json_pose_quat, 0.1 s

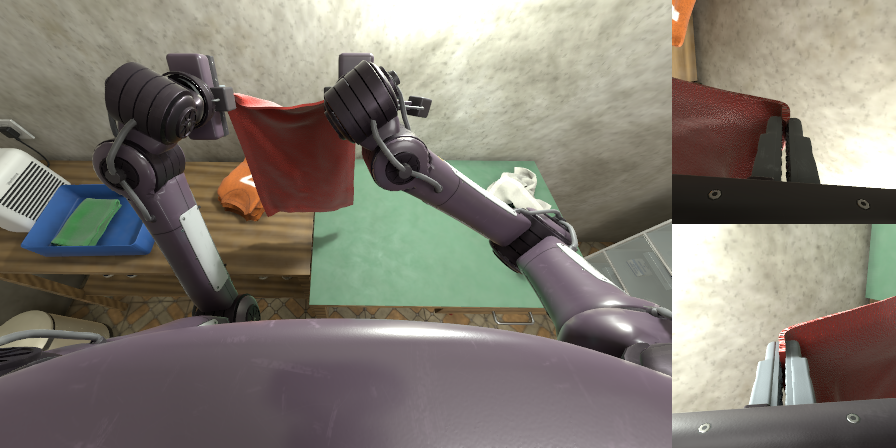R 557 -26 496, 86 1 -50, -50 0 -86, 3. L 558 204 495, 87 0 -50, 50 0 87, 3. Base. Head 0 60. Camera 122 1 779, 50 0 -87, 0 -100 0
{"right": {"position": [0.557, -0.026, 0.496], "rotation": [0.354, -0.615, 0.612, -0.350], "gripper": 0.003}, "left": {"position": [0.558, 0.204, 0.495], "rotation": [0.354, 0.613, 0.612, 0.353], "gripper": 0.003}, "base": [0.000, 0.000, 0.000], "head": [-0.001, 1.048]}

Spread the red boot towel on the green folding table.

{"right": {"position": [0.557, -0.028, 0.496], "rotation": [0.354, -0.615, 0.611, -0.350], "gripper": 0.000}, "left": {"position": [0.558, 0.203, 0.496], "rotation": [0.355, 0.613, 0.611, 0.354], "gripper": 0.000}, "base": [0.001, -0.056, 0.000], "head": [0.000, 1.047]}
